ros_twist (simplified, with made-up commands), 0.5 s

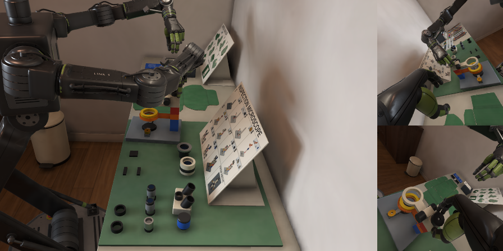R 528 57 215, -1 -1 -100, -11 99 -1, 42, tips 15 19 124, 24 75 125, 6 76 125, -10 40 66, -22 39 59. L 569 291 313, 1 -18 -98, -9 98 -18, 51, tips 15 -14 124, 24 -80 125, 6 -80 125, -10 -41 66, -21 -39 59. Base. Camera 209 -1028 778, 28 79 -54, 95 -30 6

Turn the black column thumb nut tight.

right_twist: {linear: {x: 0.001, y: 0.000, z: 0.001}, angular: {x: 0.02, y: 0.01, z: 0.64}}
right_gripper: {position: 0.039}
right_thumb: {thumb_x: -0.002, thumb_y: -0.007, thumb_z: 0.002}
right_index: {index_x: 0.000, index_y: 0.001, index_z: 0.002}
right_middle: {middle_x: 0.000, middle_y: 0.000, middle_z: 0.002}
right_ring: {ring_x: 0.000, ring_y: 0.000, ring_z: 0.000}
right_little: {little_x: 0.000, little_y: 0.000, little_z: 0.000}
left_twist: {linear: {x: 0.000, y: 0.000, z: 0.000}, angular: {x: 0.00, y: 0.00, z: 0.00}}
left_gripper: {position: 0.051}
left_thumb: {thumb_x: 0.000, thumb_y: 0.000, thumb_z: 0.000}
left_index: {index_x: 0.000, index_y: 0.000, index_z: 0.000}
left_middle: {middle_x: 0.000, middle_y: 0.000, middle_z: 0.000}
left_ring: {ring_x: 0.000, ring_y: 0.000, ring_z: 0.000}
left_little: {little_x: 0.000, little_y: 0.000, little_z: 0.000}
cmd_vel: {linear: {x: 0.000, y: 0.000}, angular: {z: 0.000}}
